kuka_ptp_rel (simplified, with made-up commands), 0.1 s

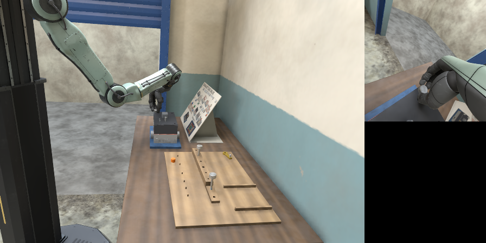R joints -54 30 82 38 -105 -74, 305 522 941, 0 0 -100, -77 64 0, 20, tips 20 34 148, 31 72 150, 8 73 150, -13 48 80. Torso joints 703. Base. Camera 748 -782 1343, -20 92 -32, 97 23 7

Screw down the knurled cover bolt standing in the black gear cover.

PTP_REL {A1 -0.27, A2 -2.81, A3 4.61, A4 -2.57, A5 3.63, A6 8.29}
GRIP(1.9)
SET_thumb({thumb_x 0.9, thumb_y 5.8, thumb_z -1.1})
SET_index({index_x -0.9, index_y -3.7, index_z -1.8})
SET_middle({middle_x -1.0, middle_y -2.9, middle_z -1.3})
SET_ring({ring_x 0.0, ring_y 0.1, ring_z -3.6})
